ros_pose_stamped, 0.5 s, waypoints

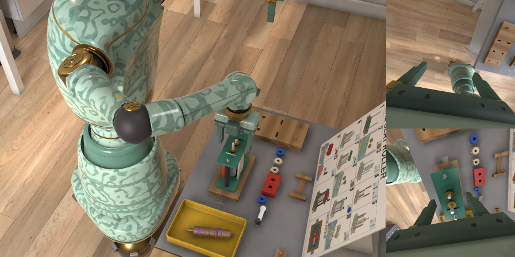R 520 -190 156, 0 -2 -100, 100 -1 0, 72. L 490 295 270, 0 0 -100, 0 -100 0, 110. Base. Camera 769 -1088 1280, -25 61 -75, 93 37 -2
right_pose: {position: {x: 0.5201, y: -0.1902, z: 0.1559}, orientation: {x: 0.710, y: 0.704, z: -0.007, w: 0.005}}
right_gripper: {position: 0.0717}
left_pose: {position: {x: 0.4897, y: 0.2954, z: 0.2698}, orientation: {x: 1.000, y: 0.000, z: 0.000, w: 0.002}}
left_gripper: {position: 0.1100}
base: {forward: 0.0000, left: 0.0000, turn_left: 0.000}

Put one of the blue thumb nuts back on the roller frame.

right_pose: {position: {x: 0.5669, y: -0.1366, z: 0.1908}, orientation: {x: 0.713, y: 0.701, z: 0.000, w: 0.008}}
right_gripper: {position: 0.0437}
left_pose: {position: {x: 0.4892, y: 0.2958, z: 0.2700}, orientation: {x: 1.000, y: 0.000, z: 0.000, w: 0.000}}
base: {forward: 0.0003, left: 0.0000, turn_left: 0.001}
